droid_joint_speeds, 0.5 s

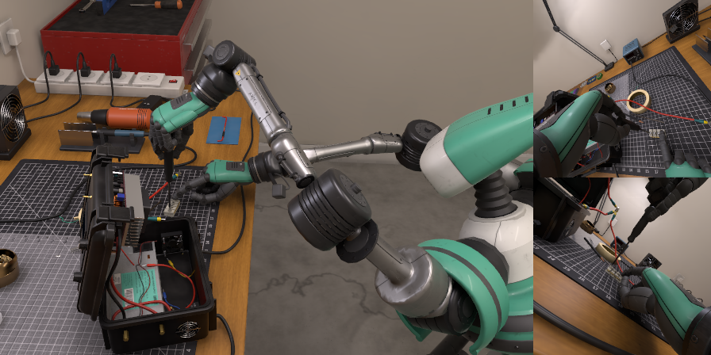R joints 132 -14 -92 56 -119 32 -135, 665 334 -7, 35 39 -85, 56 64 53, 0, tips 33 78 94, 29 110 121, 5 40 64, -10 37 59, -22 37 55. L joints 0 143 46 68 89 -96 73, 657 408 161, 7 7 -100, -44 -89 -10, 2, tips 15 -37 124, 15 -63 125, 7 -45 63, -10 -42 56, -22 -42 51. Torso joints 16. Camera -68 869 685, 58 -58 -56, -69 -72 3

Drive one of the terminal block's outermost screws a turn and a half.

[0.00, 0.00, 0.00, 0.00, 0.00, 0.00, 0.00, 1.00, 0.000, 0.000, 0.000, 0.000, 0.000, 0.000, 0.000, 0.000, 0.000, 0.000, 0.000, 0.000, 0.000, 0.000, 0.000, 0.00, -0.01, -0.01, 0.02, 0.00, 0.01, 0.02, 1.00, 0.000, 0.000, 0.000, 0.000, 0.000, 0.000, 0.000, 0.000, 0.000, 0.000, 0.000, 0.000, 0.000, 0.000, 0.000, 0.000]
